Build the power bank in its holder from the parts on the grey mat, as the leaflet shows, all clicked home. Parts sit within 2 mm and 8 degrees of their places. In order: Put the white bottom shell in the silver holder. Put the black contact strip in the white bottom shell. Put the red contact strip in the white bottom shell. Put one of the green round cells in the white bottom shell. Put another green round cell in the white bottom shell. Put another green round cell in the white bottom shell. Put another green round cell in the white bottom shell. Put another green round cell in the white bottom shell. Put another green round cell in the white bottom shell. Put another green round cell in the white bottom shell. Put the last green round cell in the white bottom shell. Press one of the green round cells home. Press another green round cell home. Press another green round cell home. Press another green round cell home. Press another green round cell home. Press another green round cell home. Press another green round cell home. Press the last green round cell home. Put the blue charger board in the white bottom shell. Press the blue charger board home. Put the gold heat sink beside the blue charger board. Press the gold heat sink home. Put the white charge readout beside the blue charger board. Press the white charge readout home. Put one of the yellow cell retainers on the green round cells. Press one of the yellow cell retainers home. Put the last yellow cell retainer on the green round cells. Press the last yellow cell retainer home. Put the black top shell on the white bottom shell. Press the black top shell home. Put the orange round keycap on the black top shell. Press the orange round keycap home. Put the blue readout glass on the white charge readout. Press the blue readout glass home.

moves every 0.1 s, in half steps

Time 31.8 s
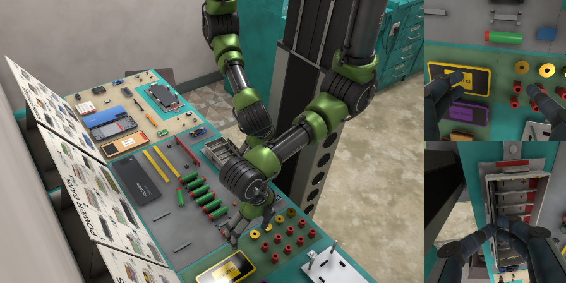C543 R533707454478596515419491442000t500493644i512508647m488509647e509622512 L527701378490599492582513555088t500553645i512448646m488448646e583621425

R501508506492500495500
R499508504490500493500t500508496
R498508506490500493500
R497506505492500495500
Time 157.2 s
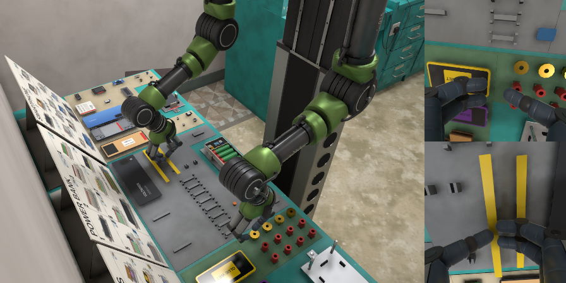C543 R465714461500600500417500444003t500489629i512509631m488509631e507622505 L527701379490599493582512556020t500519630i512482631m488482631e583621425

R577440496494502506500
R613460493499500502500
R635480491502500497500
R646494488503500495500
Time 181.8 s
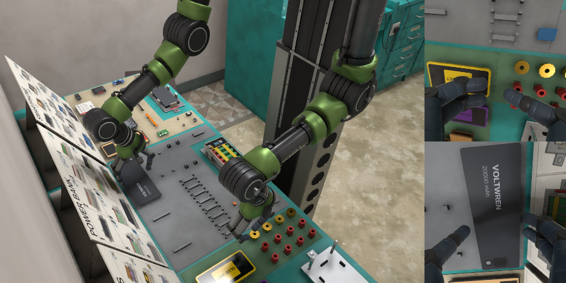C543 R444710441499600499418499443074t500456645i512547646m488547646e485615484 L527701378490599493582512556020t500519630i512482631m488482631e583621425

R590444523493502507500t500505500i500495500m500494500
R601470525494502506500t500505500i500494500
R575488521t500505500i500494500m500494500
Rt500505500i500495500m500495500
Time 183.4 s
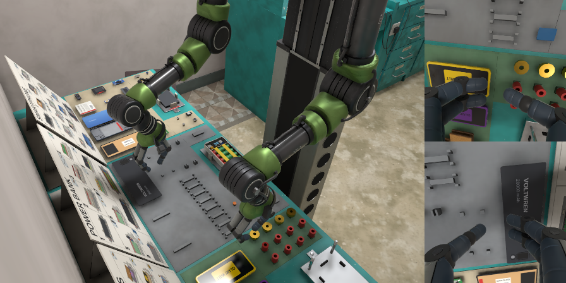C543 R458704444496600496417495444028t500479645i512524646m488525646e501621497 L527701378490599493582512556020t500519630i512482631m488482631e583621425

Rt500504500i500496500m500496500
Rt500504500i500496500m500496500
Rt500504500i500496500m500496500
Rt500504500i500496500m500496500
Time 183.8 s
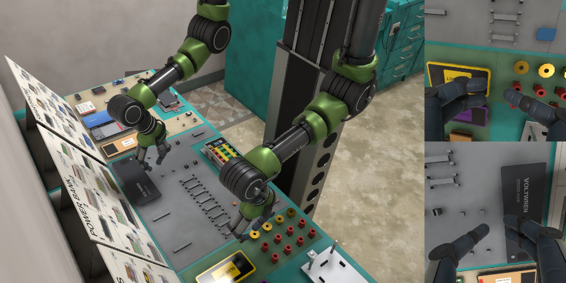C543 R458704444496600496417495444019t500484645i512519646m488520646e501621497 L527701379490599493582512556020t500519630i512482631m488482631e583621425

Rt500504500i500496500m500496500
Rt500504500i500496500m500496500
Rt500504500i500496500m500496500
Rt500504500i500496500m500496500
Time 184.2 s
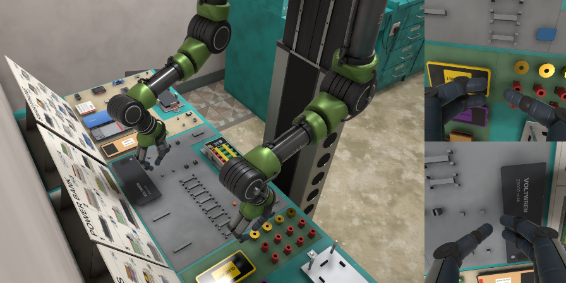C543 R458704444496600496417495444011t500488645i512515646m488516646e501621497 L527701379490599493582512556020t500519630i512482631m488482631e583621425

Rt500504500i500496500m500496500
Rt500504500i500496500m500496500
Rt500504500i500496500m500496500
Rt500503500i500495500m500496500
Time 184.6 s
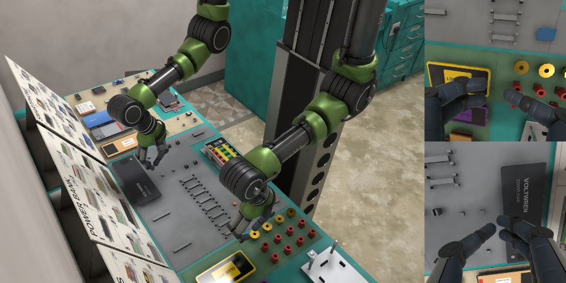C543 R458704444496600496417495444000t500493645i512510646m488511646e501621497 L527701378490599493582512556020t500519630i512482631m488482631e583621425

R497500501t500491500i500505500m500504500
R485504497501500498500t500481500i500515500m500514500
R468508494t500475500i500523500m500522500
R441516488505500496500t500473500i500527500m500526500
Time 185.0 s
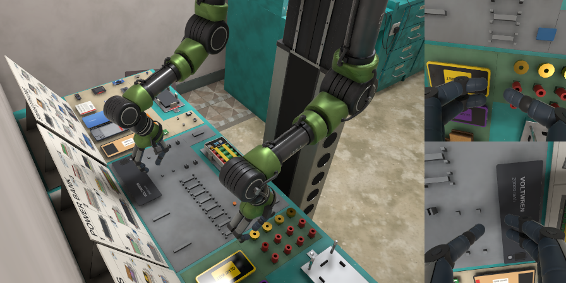C543 R455705444497600496417495444036t500472646i512526647m488526647e499620496 L527701379490599493582512556020t500519630i512482631m488482631e583621425

R424522484506498494500t500473500i500528500m500527500
R428520486506498494500t500481500i500520500
R444514490m500511500
R469506496
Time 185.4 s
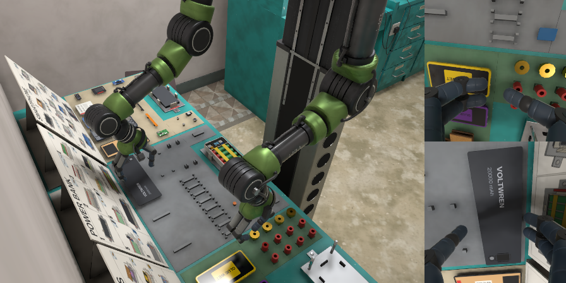C543 R444709441500600499417500444082t500450646i512549647m488549647e487616486 L527701378490599493582512556020t500519630i512482631m488482631e583621425

hold
hold
hold
hold
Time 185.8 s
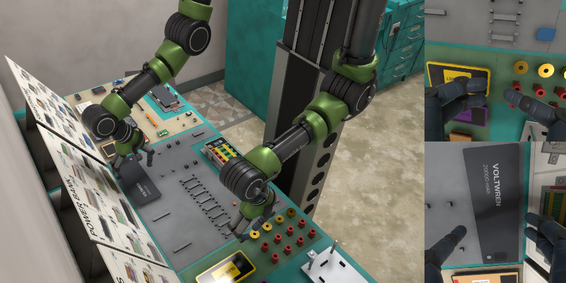C543 R443709441500600499417499444083t500450646i512549647m488549647e485616485 L527701379490599493582513556020t500519630i512482631m488482631e583621426

hold
R501518498
R501534498
R501546498
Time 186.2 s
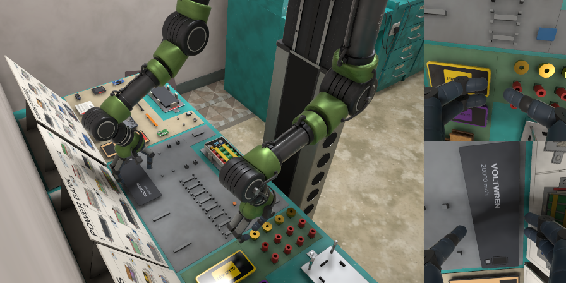C543 R443712441500600500417500444083t500450646i512550647m488549647e484615484 L527701378490599493582512556020t500519630i512482631m488482631e583621425

R500548500
R500534500
hold
hold
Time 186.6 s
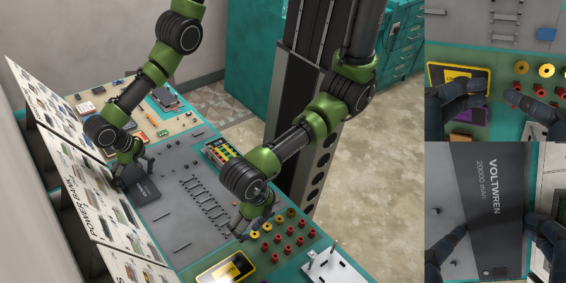C543 R442717441500600500417500444083t500449646i512550647m488549647e480612480 L527701378490599493582512556020t500519630i512482631m488482631e583621425

R503506502500500500500
hold
hold
hold
R502502504t500504500i500496500m500496500
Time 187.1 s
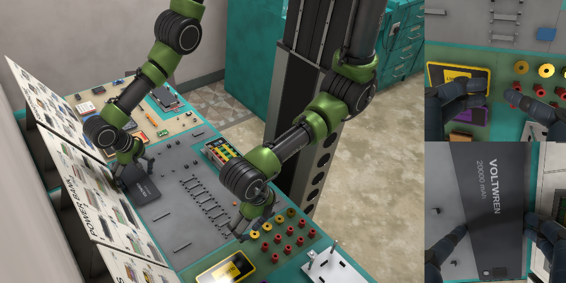C543 R442717441500600500417500444083t500449645i512550647m488549647e479612479 L527701379490599493582512556020t500519630i512482631m488482631e583621425

R502500504t500505500m500495500
Ri500495500
Rt500505500i500495500m500499500
Rt500505500i500499500
Rt500506500i500501500
Ri500500499
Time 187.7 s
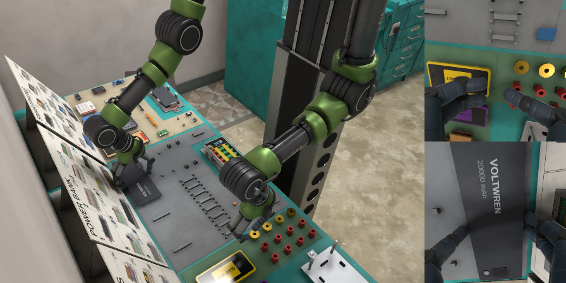C543 R443717441500600500418500443078t500453645i512549647m488549647e480612479 L527701378490599493582512556020t500519630i512482631m488482631e583621425

R502500501t500506500i500499500
Ri500499500m500499500
Rt500506500
Rt500501500
Rt500503500i500497500m500498500
hold
hold
R502498501
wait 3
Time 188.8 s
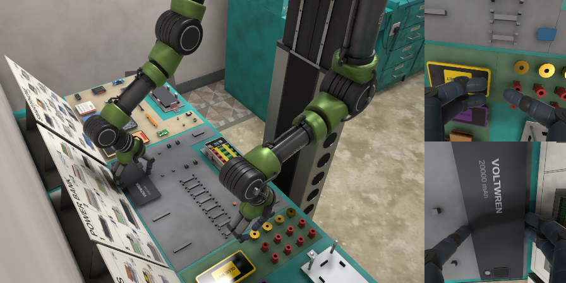C543 R443717441500600500417500444076t500456645i512549646m488549647e480612480 L527701378490599493582512556020t500519630i512482631m488482631e583621425

hold
R502496501
hold
R502494501
R501492503
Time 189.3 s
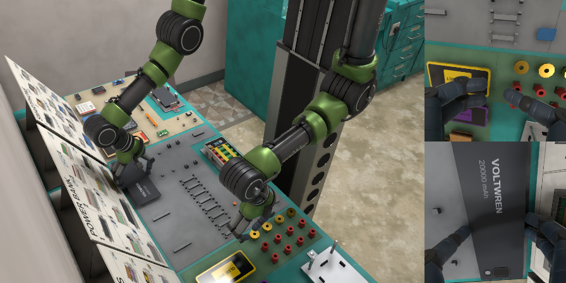C543 R443717441500600500417500444076t500456645i512549646m488549647e480612480 L527701379490599493582512556020t500519630i512482631m488482631e583621425

R501490503
R501486503
R502484501
R502486501
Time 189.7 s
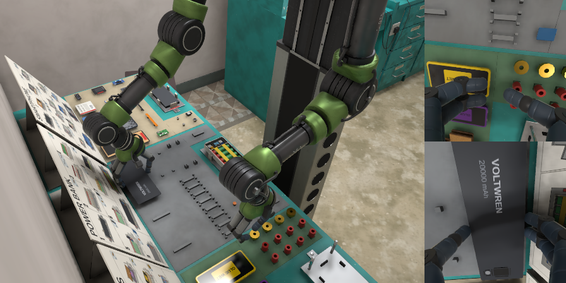C543 R443715441500600500417500444076t500456645i512549646m488549647e482613481 L527701379490599493582512556020t500519630i512482631m488482631e583621425

hold
hold
hold
hold
R505482503
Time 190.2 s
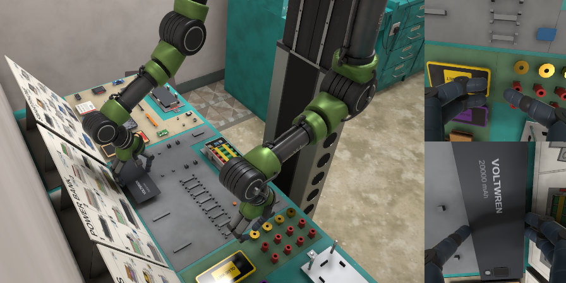C543 R443714441500600500417500444076t500456645i512549646m488549647e482614482 L527701378490599493582512556020t500519630i512482631m488482631e583621425

R512466508
R532450514497500505500
R552444520493502507500
R579454526492502509500
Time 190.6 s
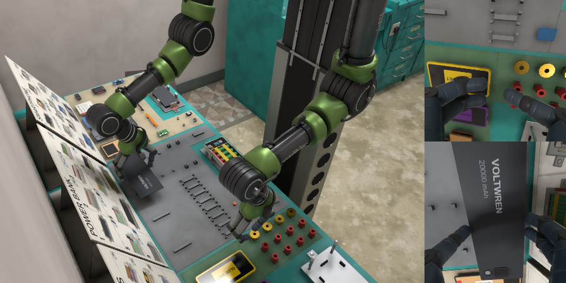C543 R445709442499600499417498444076t500456645i512549646m488549647e490618488 L527701378490599493582512556020t500519630i512482631m488482631e583621425

R599470527493502507500
R614486527
R618496527
R618498527499500497500
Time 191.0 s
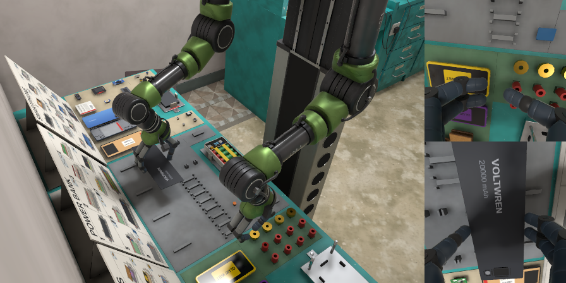C543 R460704446495600496417493445076t500456645i512549646m488549647e505621501 L527701379490599493582512556020t500519630i512482631m488482631e583621425

R618500527502500494500
R618500527504500493500
R619500526505498492500
R619498526506498494500
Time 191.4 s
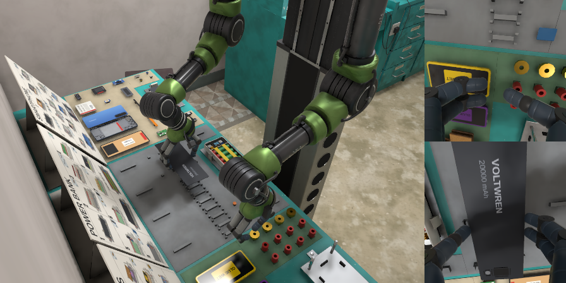C543 R482704450497600498417496444076t500456645i512549646m488549647e512622511 L527701378490599493582512556020t500519630i512482631m488482631e583621425

R619498526506498494500
R620498529
R620500529
R620500529
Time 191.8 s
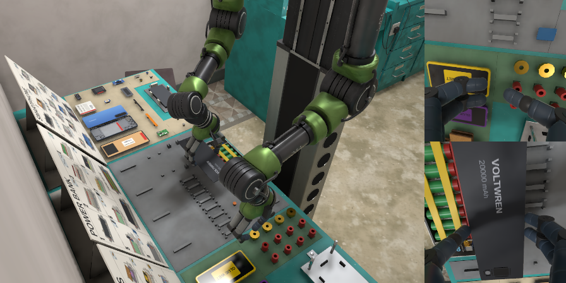C543 R501704454499600500417499444076t500456645i512549646m488549647e515621521 L527701378490599493582512556020t500519630i512482631m488482631e583621425

R616500528
R601500525
R579500518
R550500511
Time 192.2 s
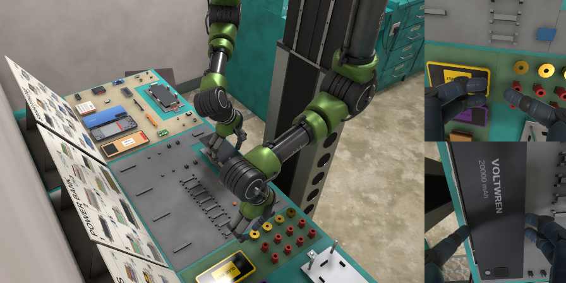C543 R516704458499600501418499443076t500456645i512549646m488549647e513619529 L527701379490599493582512556020t500519630i512482631m488482631e583621425

hold
R511498502
hold
hold
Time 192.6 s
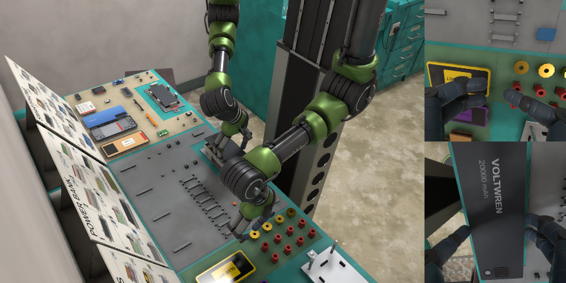C543 R520704459500600500417500444076t500456645i512549646m488549647e512619530 L527701379490599493582512556020t500519630i512482631m488482631e583621425

R502500501498500499500
hold
hold
R500512500
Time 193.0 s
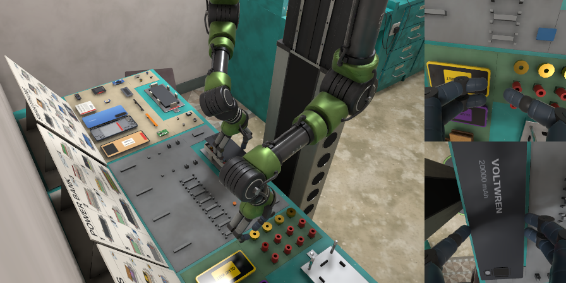C543 R521704459500600500417500444076t500456645i512549646m488549647e512619530 L527701379490599493582512556020t500519630i512482631m488482631e583621425

R498524499500502500500
R498532499
R498530499
R500520500
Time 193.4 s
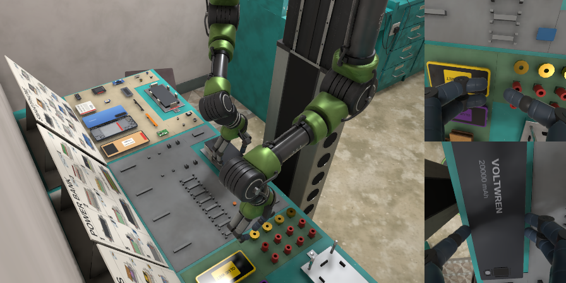C543 R520709459500600500417500444076t500456645i512549646m488549647e512620528 L527701379490599493582512556020t500519630i512482631m488482631e583621425

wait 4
Rt500501500i500499500m500499500
Rt500499500i500499500m500499500
Rt500498500i500502500m500502500
Rt500497500i500503500m500503500
Rt500497500i500504500m500504500
Rt500494500i500502500m500502500
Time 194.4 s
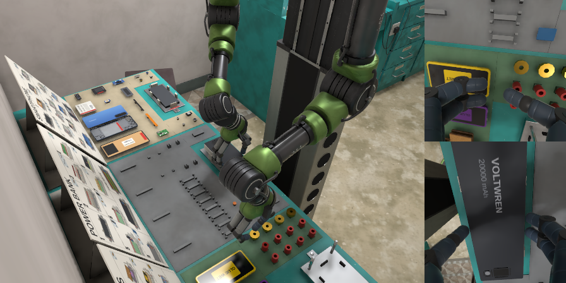C543 R520710459500600500417500444081t500453645i512551646m488551647e512620528 L527701379490599493582512556020t500519630i512482631m488482631e583621425

Rt500496500i500499500m500499500
hold
R497496498
R490488493
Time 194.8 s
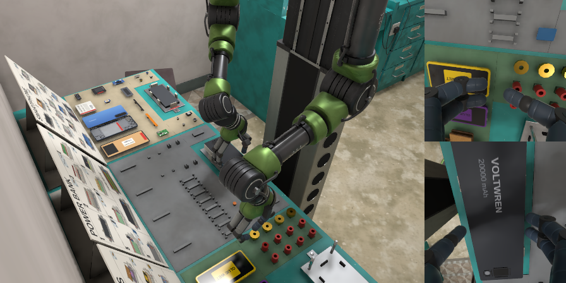C543 R520709459500600500417500444084t500449645i512551646m488551647e512620528 L527701379490599493582512556020t500519630i512482631m488482631e583621425

R475480484
R458476470
R448476463
R449480464
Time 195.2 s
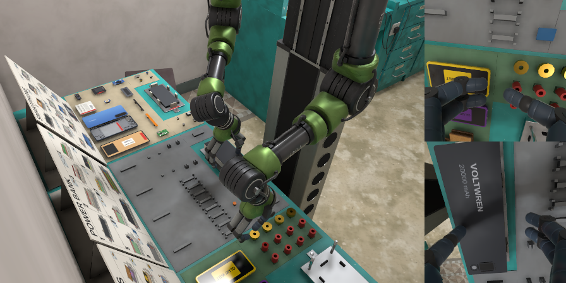C543 R515706455500600500417500444084t500449645i512551646m488551647e513620525 L527701379490599493582513556020t500519630i512482631m488482631e583621425

R462486475
R477492485
hold
hold
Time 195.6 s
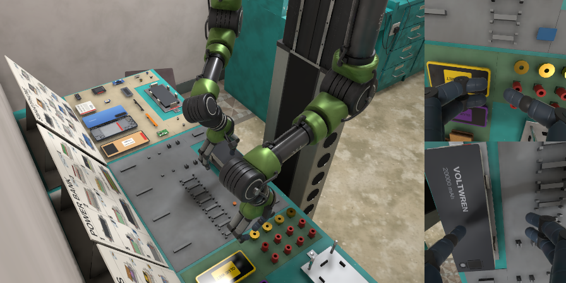C543 R509705451500600500417500444084t500449645i512551646m488551647e513621521 L527701378490599493582512556020t500519630i512482631m488482631e583621425

hold
hold
R502512501
R502522501
R500530500
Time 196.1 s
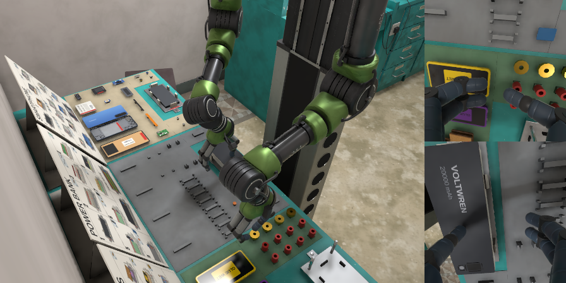C543 R509707451500600500417500444084t500449645i512551646m488551647e513621521 L527701379490599493582512556020t500519630i512482631m488482631e583621425

R500530500
R500528500
R502532501
R502530504t500501501
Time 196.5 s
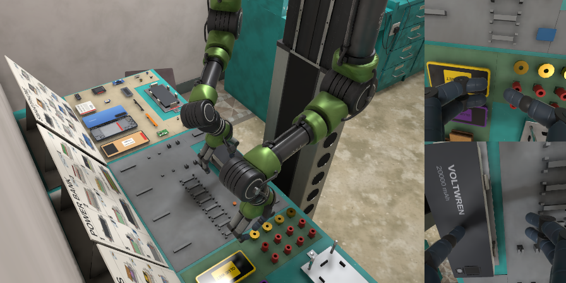C543 R509708451503600502417503444086t500448644i512551646m488551647e513621518 L527701379490599493582512556020t500519630i512482631m488482631e583621425

R502528504t500501502
Rt500502503
R502526504
hold
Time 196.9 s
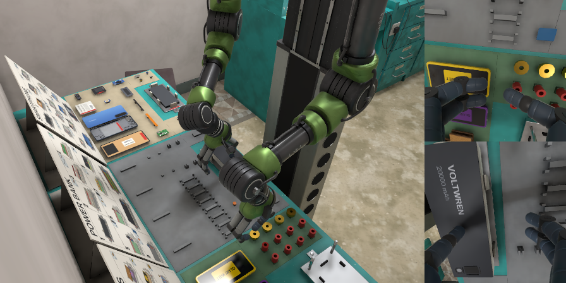C543 R509709451505600503418506444086t500447645i512551646m488551647e512621516 L527701379490599493582512556020t500519630i512482631m488482631e583621425

Rt500503503
R504524505t500504503 Lt500497500i500504500m500504500
R504510505 Lt500496498i500503498m500503498
R501496506 Lt500497500i500503500m500503500
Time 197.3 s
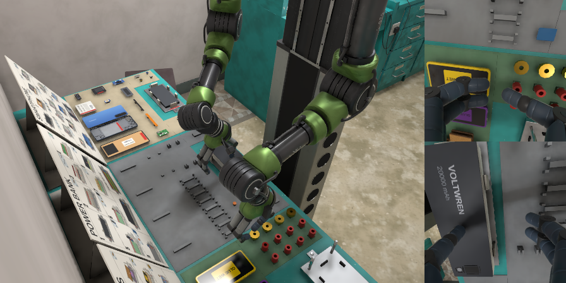C543 R509708451505600503418506444086t500448646i512551646m488551647e512621516 L527701379490599493582512556014t500516629i512485630m488485630e583621425

R485482512t500504502 Lt500496498i500503499m500503499
R462472521492500512500t500504501 Lt500501501i500500501m500500501
R429470532493500510500 Lt500501501
R399476544493500510500t500499498
